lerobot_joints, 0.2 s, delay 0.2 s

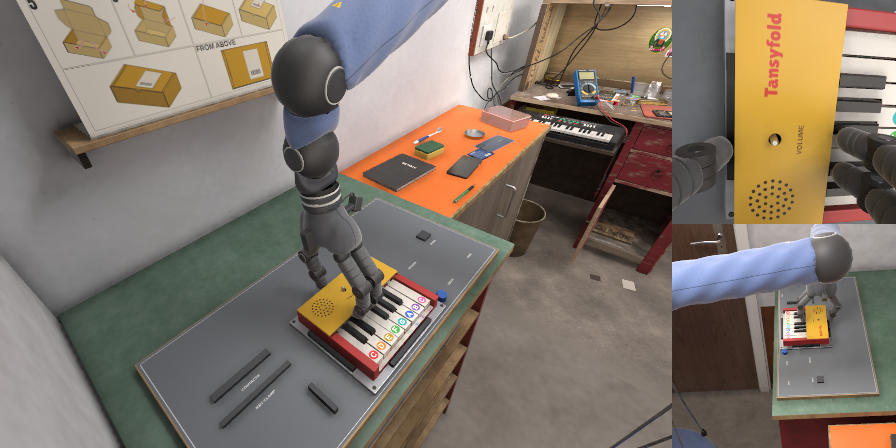R joints 98 25 -116 95 -68 14 5, 755 -91 68, -14 5 -99, -89 43 15, 81, tips 0 -53 177, 15 51 178, -15 51 178. Torso joints 723. Camera 629 293 524, 25 -75 -60, -96 -29 -4
{"j1.pos": 98.1, "j2.pos": 25.5, "j3.pos": -115.6, "j4.pos": 95.0, "j5.pos": -67.6, "j6.pos": 13.9, "j7.pos": 4.9, "grip.pos": 53, "thumb_x.pos": 0.0, "thumb_y.pos": -52.6, "thumb_z.pos": 176.7, "index_x.pos": 15.2, "index_y.pos": 51.2, "index_z.pos": 178.2, "middle_x.pos": -15.2, "middle_y.pos": 51.2, "middle_z.pos": 178.3, "t1.pos": 722.7}

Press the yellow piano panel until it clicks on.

{"j1.pos": 98.8, "j2.pos": 25.3, "j3.pos": -116.3, "j4.pos": 95.1, "j5.pos": -67.2, "j6.pos": 14.4, "j7.pos": 5.1, "grip.pos": 56, "thumb_x.pos": 0.0, "thumb_y.pos": -54.9, "thumb_z.pos": 176.7, "index_x.pos": 15.2, "index_y.pos": 53.0, "index_z.pos": 178.2, "middle_x.pos": -15.2, "middle_y.pos": 53.0, "middle_z.pos": 178.3, "t1.pos": 724.2}
